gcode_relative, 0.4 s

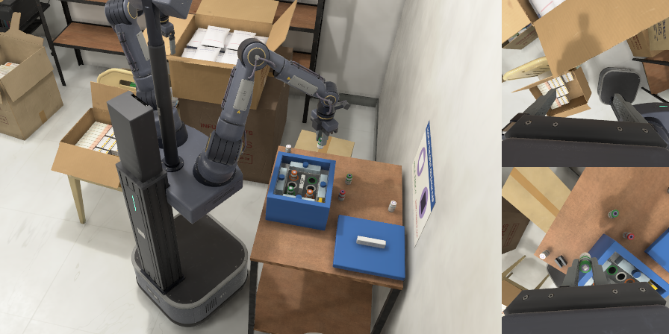R 422 -363 196, 1 0 -100, -26 -96 0, 22. L 311 456 292, 0 0 -100, 0 -100 0, 110. Base. Camera -754 -1111 1436, 51 48 -72, 71 -71 2

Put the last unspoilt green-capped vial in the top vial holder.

T1 G91 G1 X-67.3 Y-38.4 Z2.6 A0.0 B0.0 C0.0 S14.5
